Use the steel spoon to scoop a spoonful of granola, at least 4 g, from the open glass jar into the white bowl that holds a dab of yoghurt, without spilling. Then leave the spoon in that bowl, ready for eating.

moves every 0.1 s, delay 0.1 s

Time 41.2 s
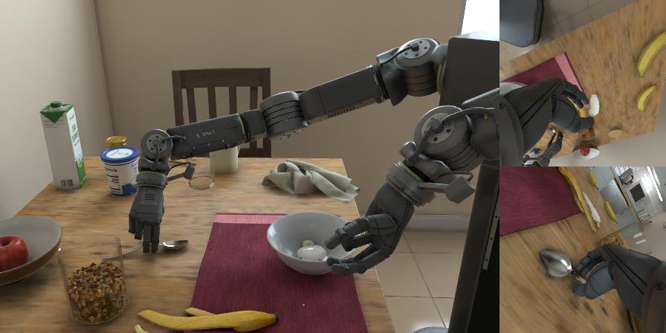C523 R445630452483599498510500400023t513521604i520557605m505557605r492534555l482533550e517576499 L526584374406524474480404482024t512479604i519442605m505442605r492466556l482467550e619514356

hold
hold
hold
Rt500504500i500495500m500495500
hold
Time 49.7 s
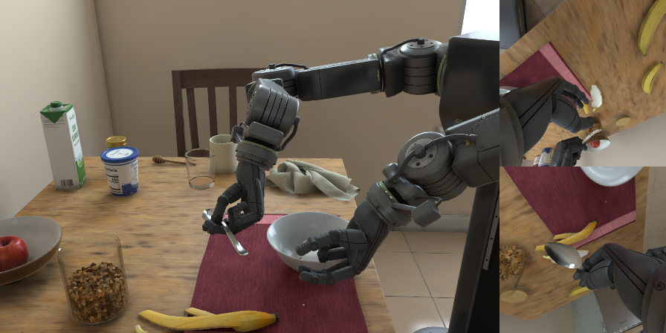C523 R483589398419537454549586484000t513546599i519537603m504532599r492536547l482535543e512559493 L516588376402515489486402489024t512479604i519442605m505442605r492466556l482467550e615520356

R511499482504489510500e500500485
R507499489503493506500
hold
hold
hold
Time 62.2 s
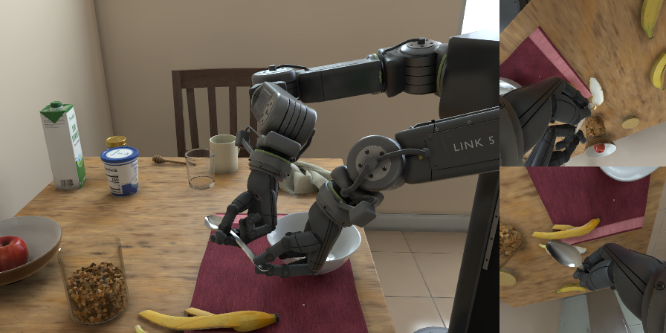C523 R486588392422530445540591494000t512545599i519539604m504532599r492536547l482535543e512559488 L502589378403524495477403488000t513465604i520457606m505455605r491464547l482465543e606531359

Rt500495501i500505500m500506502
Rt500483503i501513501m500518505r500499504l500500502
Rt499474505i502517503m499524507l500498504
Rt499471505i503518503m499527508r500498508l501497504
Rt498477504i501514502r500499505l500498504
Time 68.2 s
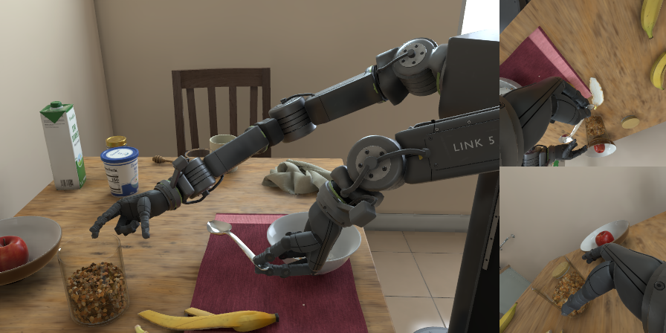C523 R438609430486526404401500515081t512490603i520589604m505589605r492534555l482533550e524583515 L502589378403524495477403488000t513465604i520457605m505455605r491464547l482465543e606532359

Ri500501500
Rt500496498i500506497m500503498r500500503
Rt500488494i499513493m499510495r499504520l501498508
Rt498483490i498518488m498517490r497530539l498512531
Rt499484488i499518486m498517488r495561534l494546536
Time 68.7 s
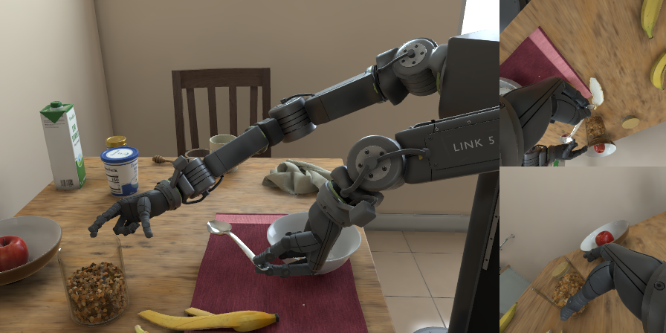C523 R438609430486526404401500515081t512482600i519595602m505596602r491534569l483531556e524583515 L502589378403524495477403488000t513465604i520457605m505455605r491464547l482465543e606532359

Rt499490491i499509492r498570511l491570512 Lt508465477i493524485m498520486
Ri500505495m500506495r501544496l491559489
Rt501498498r502517493l498529481
Rm500501499r501509495l501509490
Rl501503496
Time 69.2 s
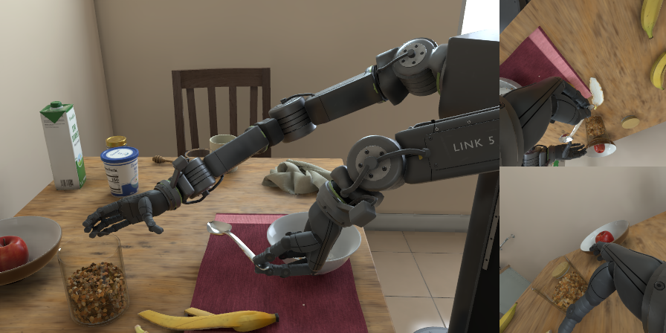C523 R438609430486526404401500515081t512469589i518610590m504610591r489605591l473603573e524583515 L502589378403524495477403488000t513465604i520458605m505455605r491464547l482465543e606532359

hold
Rr500501499
hold
hold
hold
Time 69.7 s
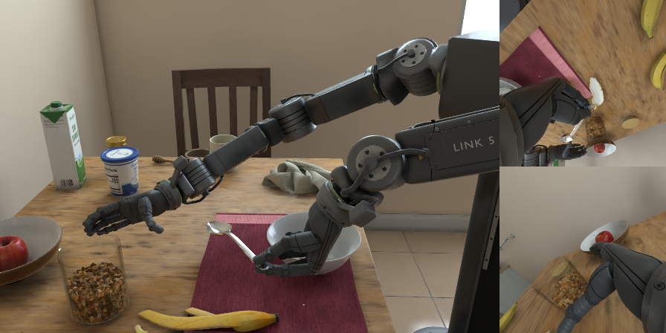C523 R438609430486526404401500515081t512469589i518610590m503610591r489611588l474604571e524583515 L502589378403524495477403488000t513465604i520458605m505455605r491464547l482465543e606532359

R501500498
R500501495
R497505488
R495508482
R492510477
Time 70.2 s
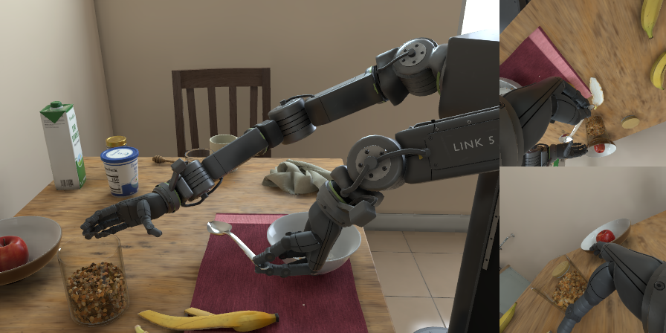C523 R437610428486526404401500515081t512469589i518610590m503611591r489611588l474604571e523583513 L502589378403524495477403488000t513465604i520458605m505455605r491464547l482465543e606532359

R492511475
R493509476
R495507478
R497505481e495497473
R498503483
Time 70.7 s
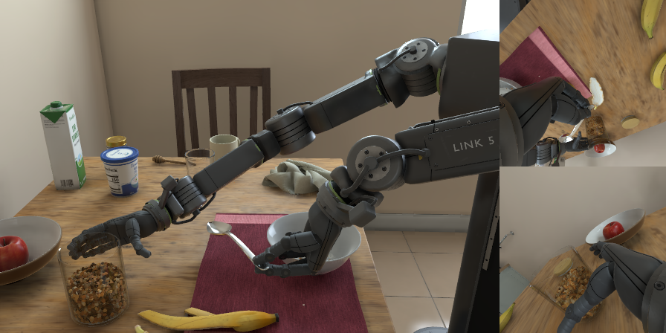C523 R433614418486526404401500514081t512469589i518610590m503611591r489611588l474604571e521585500 L502590378403524495477403488000t513465604i520458605m505455605r491464547l482465543e606531359

R499502484
R499501486
R500500489
R501499493
hold
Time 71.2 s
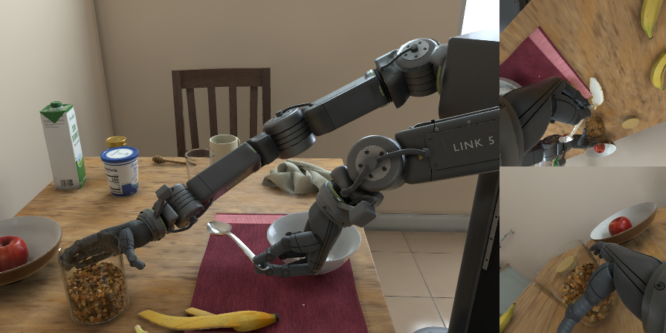C523 R432616412486526404401500514081t512469589i518610590m503611591r489611588l474604571e520584492 L502590378403524495477403488000t513465604i520458605m505455605r491464547l482465543e606531359

hold
hold
Rt500502502i500497502m500497502r500497503l501497503
Rt500508507i500492507m500492507r500491507l502493508
Rt500511509i500489509m500489509r500487509l502489510
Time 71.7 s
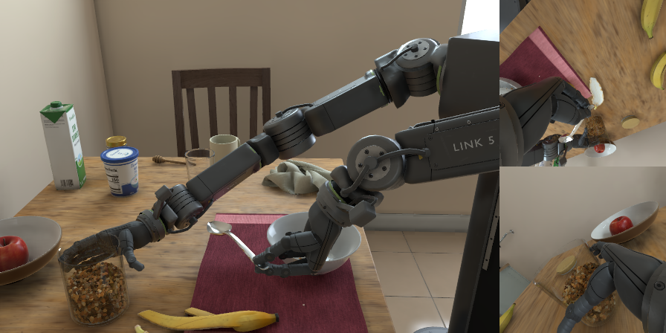C523 R432616411486526404401500515081t512470590i518608591m504609592r489609590l475602574e520584491 L502589378403524495477403488000t513465604i520458605m505455605r491464547l482465543e606531359

Rt500510507i500488509m500488509r500487509l501489509
Ri500486508m500487508r500488508l501490508
Rt500504502i500486507m500487506r500488505l500495504
Rt500505503i500499501m500494503r500494502l500496503
Rt500506503m500501499r500495501l500497502
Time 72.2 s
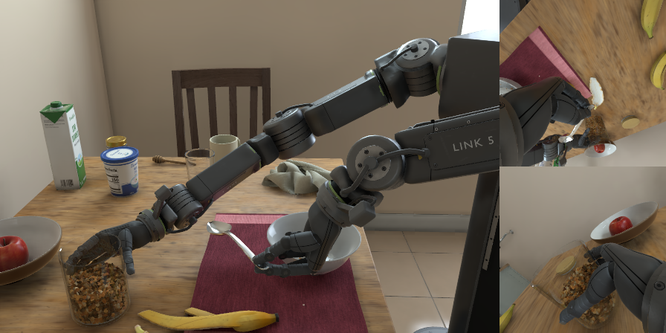C523 R432616412486526404401500515081t512482599i518592603m504591605r489589602l476588586e520584491 L502590378403524495477403488000t513465604i520458605m505455605r491464547l482465543e606531359

Rt500508503i499494502m500498500r500496500l500497502
Rt501517504i499482505m500492501
Rt502533504i499473506m500487502r500493501
Rt502540503i499472505m500487501r500492502
Rm500489501r500492501
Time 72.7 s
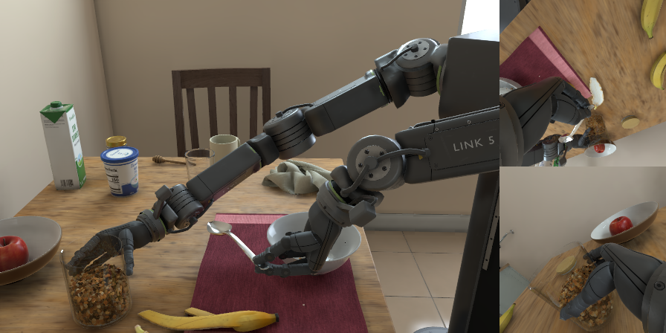C523 R432616412486526404401500515081t513484601i518589604m504587605r489585602l476584588e520584491 L502589378403524495477403488000t513465604i520458605m505455605r491464547l482465543e606532359

R502498499i499476504m500491501r500494501
R502496500
R502492500
R503488501
R505482502t501539504i500477504
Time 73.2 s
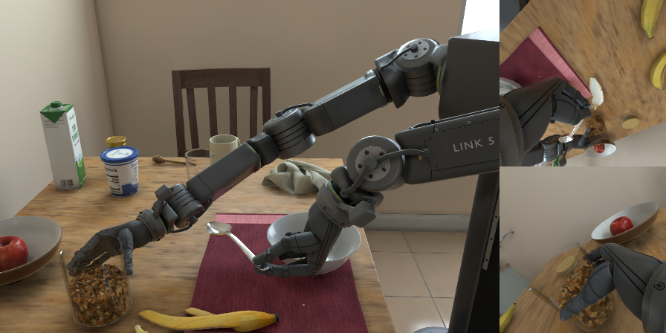C523 R432615411486526405401500515081t513484601i517588604m503587606r489584602l476584588e520583491 L502590378403524495477403488000t513465604i520458605m505455605r491464547l482465543e606532359

R508478503
R510477503
R511477504
R510482503
R508485503t503538504i500478504r501494501e503504508
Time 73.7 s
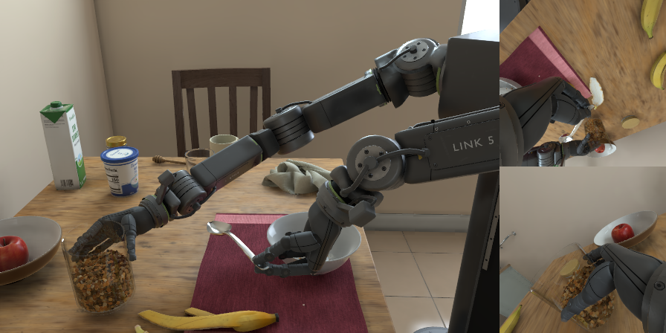C523 R434607413486526405401500515081t511484601i518588604m503587606r489585602l476584588e520584498 L502590378403524495477403488000t513465604i520458605m505455605r491464547l482465543e606531359

R506491502e503504503
R505494502e502503501
Re499501498
R503497500
hold
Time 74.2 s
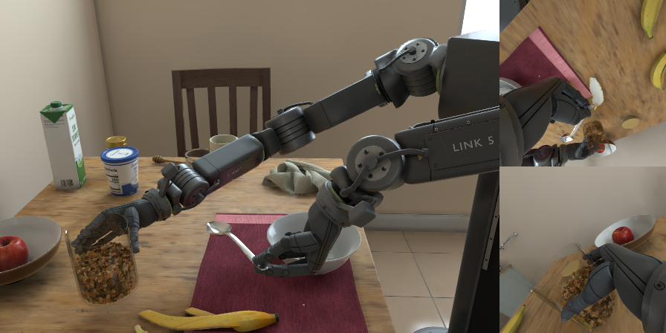C523 R436605413486526405401500515081t511484601i518588604m503587606r489585602l476584588e521585500 L502590378403524495477403488000t513465604i520458605m505455605r491464547l482465543e606531359

hold
hold
Rt504537504
hold
hold
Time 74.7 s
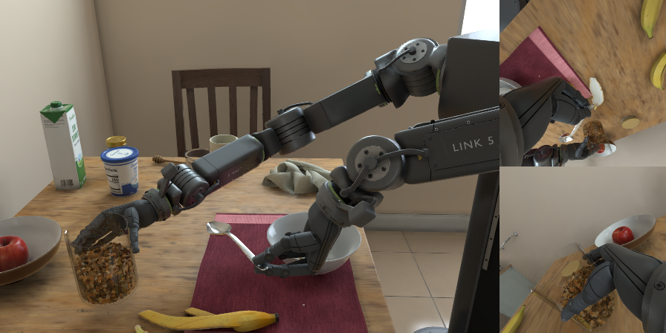C523 R436605413486526405401500515081t511484601i518588604m503587606r489585602l476584588e521585500 L502590378403524495477403488000t513465604i520458605m505455605r491464547l482465543e606531359

hold
hold
hold
hold
hold
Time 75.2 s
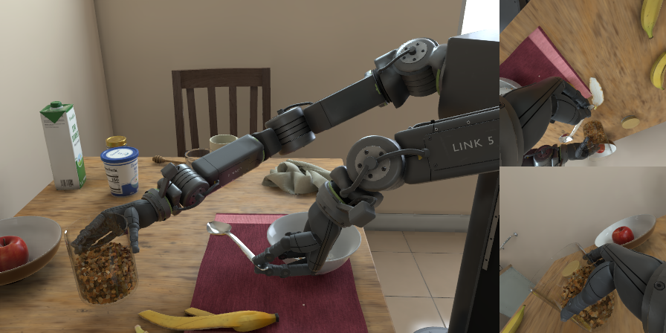C523 R436605413486526405401500515081t512484601i518588604m503587606r489585602l476584588e521585500 L502590378403524495477403488000t513465604i520458605m505455605r491464547l482465543e606531359

hold
hold
hold
hold
hold
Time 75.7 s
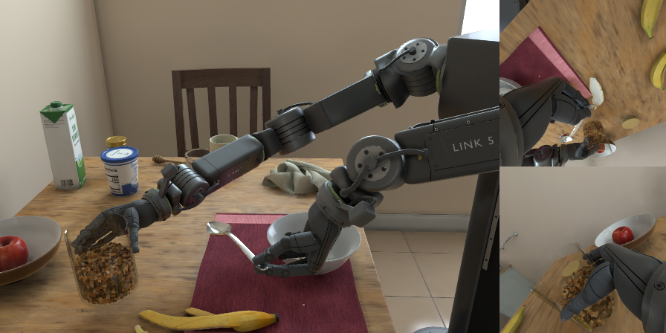C523 R436605413486526405401500515081t512484601i518588604m503587606r489585602l476584588e521585500 L502590378403524495477403488000t513465604i520458605m505455605r491464547l482465543e606531359

hold
hold
hold
hold
hold
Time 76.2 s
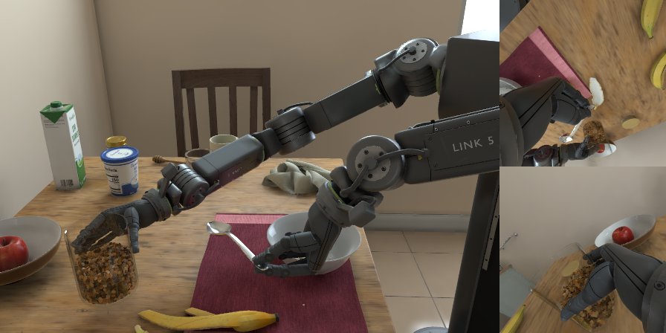C523 R436605413486526405401500515081t512484601i518588604m503587606r489585602l476584588e521585500 L502590378403524495477403488000t513465604i520458605m505455605r491464547l482465543e606531359

hold
hold
hold
hold
Rt504536504i499479504r501493501
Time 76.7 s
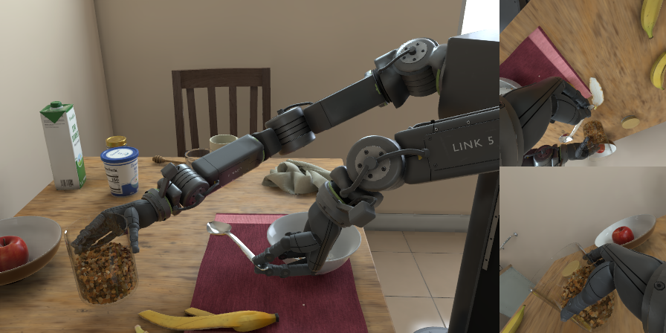C523 R436605413486526405401500515081t512484601i518588604m503587606r489585602l476584588e521585500 L502590378403524495477403488000t513465604i520458605m505455605r491464547l482465543e606531359

hold
hold
R504497500 L503498500
R506497500 L504498500
R510496499500499501500 L507497498499499500500
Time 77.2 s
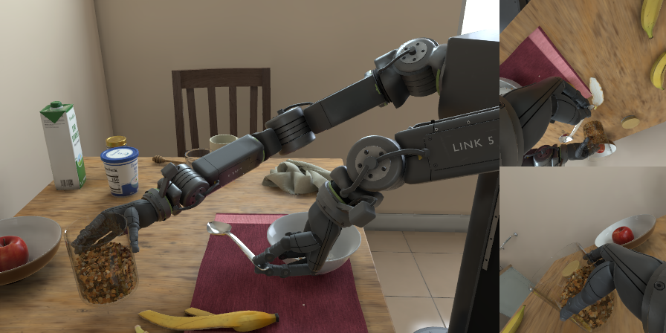C523 R436605413486526405401500515081t513484601i517589604m503587606r489585602l476584588e522585500 L502590378403524495477403488000t513465604i520458605m505455605r491464547l482465543e606531359

R515495498501499501500t502537504r501492501 L511496497
R522493497502498501500 L517494495498498499500
R528493496503498501500 L521492494498497499500e512494491
R532492496503497502500 L524491492497496499500e515496488
R534491495503496503500t501536504i500478504e514517510 L525491492497495499500e515496488
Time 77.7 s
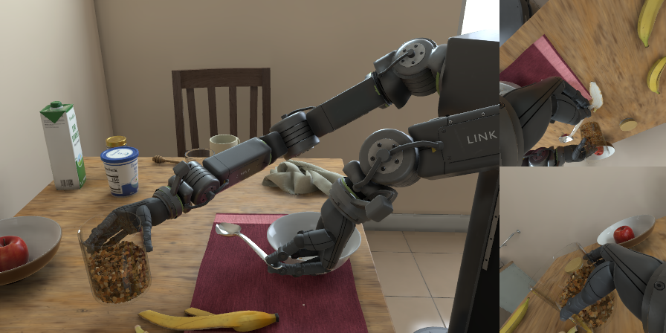C523 R443604412487529405401499513081t513484601i517589604m503587606r489584602l476584588e524589503 L507588376403525492476403489000t513465604i520458605m505455605r491464547l482465543e609529357

R535491495504495503500e514516509 L525491491497495499500
R536492495505495503500e512512510 L525491491497496499500
R536492495507494504500e508505512 L526491492497496498500
R537492495508493505500 L526491492496496498500
R537492494508492505500 L526491492496496498500
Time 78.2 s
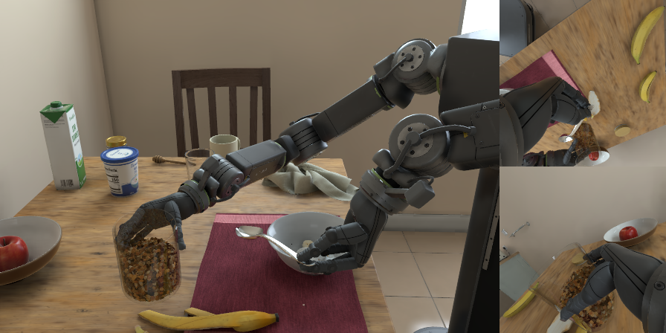C523 R457602410492536407400493506081t512484601i517589604m503587606r489584602l476584588e530595508 L517584372405526485475404492000t513465604i520458605m505455605r491464547l482465543e616525353

R537492494509491505500t502541503i500472502m501484499r501495501l500498501 L526491491497496499500
R537493493509491505500t501538504i500475503m501486500l500495502 L526491491497495499500
R537493493510491505500t501532504i500479502m501487500r501496501 L526491491497495498500
R537493494510491505500t501530504i500480502r501496501l500496502 L526491492497495498500
R537493494509491505500t501531504i500479503 L526491492497496498500
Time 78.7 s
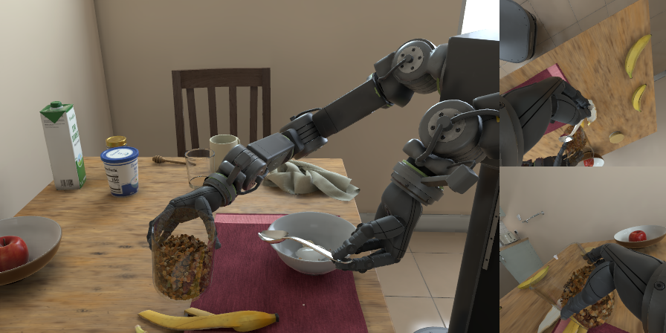C523 R472600408500547412401486493081t512486602i517588604m503588605r489586602l476580590e530593514 L527581368407528477473404495000t513465604i520458605m505455605r491464547l482465543e623521350

R535494494509491505500t501532504i500477503r501496501 L526491492497496499500
R533494494509491505500t501533503m501485500 L526491491497496499500
R531495494510491505500 L525492491497496499500
R529496495510491505500l501498501 L523492491497496498500
R527496495510491505500t501534503i500476503 L520493493497496498500
